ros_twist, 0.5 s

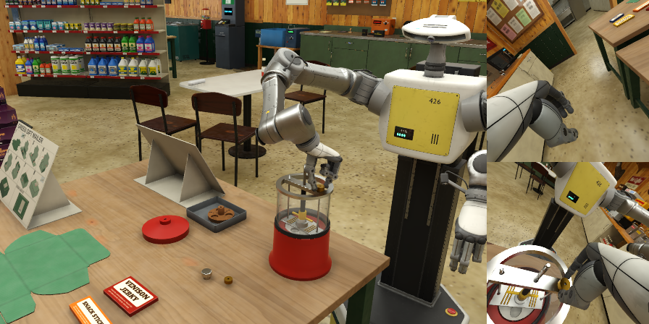R 595 -107 292, 0 -1 -100, -89 45 0, 14, tips 15 29 134, 17 69 135, 7 48 68, -11 47 60. L 600 276 204, 0 0 -100, -99 -17 0, 30, tips 15 -27 134, 25 -73 135, 7 -74 135, -11 -44 71. Base. Camera 1569 411 794, -72 -59 -37, -64 77 0

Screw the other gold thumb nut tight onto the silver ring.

right_twist: {linear: {x: 0.000, y: 0.000, z: 0.001}, angular: {x: 0.00, y: 0.00, z: 0.00}}
right_gripper: {position: 0.021}
right_thumb: {thumb_x: -0.002, thumb_y: -0.010, thumb_z: 0.000}
right_index: {index_x: -0.002, index_y: 0.014, index_z: 0.000}
right_middle: {middle_x: -0.002, middle_y: -0.003, middle_z: 0.019}
right_ring: {ring_x: 0.000, ring_y: -0.008, ring_z: 0.019}
left_twist: {linear: {x: 0.000, y: 0.000, z: 0.000}, angular: {x: 0.00, y: 0.00, z: 0.00}}
left_gripper: {position: 0.030}
left_thumb: {thumb_x: 0.000, thumb_y: 0.000, thumb_z: 0.000}
left_index: {index_x: 0.000, index_y: 0.000, index_z: 0.000}
left_middle: {middle_x: 0.000, middle_y: 0.000, middle_z: 0.000}
left_ring: {ring_x: 0.000, ring_y: 0.000, ring_z: 0.000}
cmd_vel: {linear: {x: 0.000, y: 0.000}, angular: {z: 0.000}}
